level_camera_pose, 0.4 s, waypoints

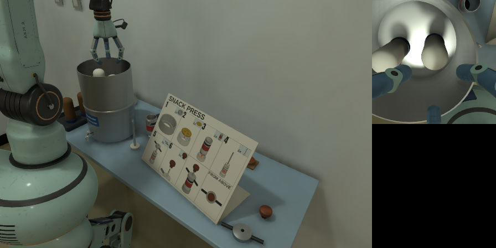R -293 357 975, 0 100 0, 29 0 -96, 59, tips 0 -37 146, 32 18 147, -33 19 146. Base. Camera 727, 2 56 83, 100 -4 0
R427589494500600500529500404059t500500500i500500500m500500500 B500500500

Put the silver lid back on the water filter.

B523538500
